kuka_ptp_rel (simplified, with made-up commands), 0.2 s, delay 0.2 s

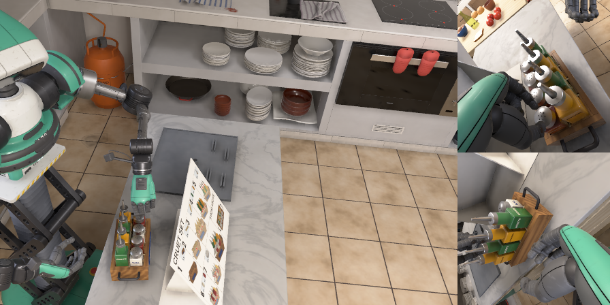R joints -52 67 24 126 121 -37 52, 322 -194 139, -2 100 -7, 68 -4 -74, 30, tips 15 24 125, 21 70 125, 4 69 125, -12 70 122, -28 72 109. L joints 57 39 -65 111 65 -64 0, 426 4 131, 0 1 -100, -43 90 1, 11, tips 16 -29 123, 15 -66 125, 7 -44 68, -10 -41 62, -22 -40 56. Torso joints 347. Base. Camera 917 -818 1232, -19 73 -66, 94 32 9

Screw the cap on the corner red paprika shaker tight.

R: PTP_REL {A1 -0.24, A2 -0.03, A3 0.18, A4 0.25, A5 -0.23, A6 0.13, A7 0.19}
R: GRIP(30.3)
L: PTP_REL {A1 -1.73, A2 -2.61, A3 -0.69, A4 1.21, A5 -9.12, A6 -7.40, A7 14.11}
L: GRIP(9.4)
L: SET_ring({ring_x 0.1, ring_y -0.1, ring_z 1.0})
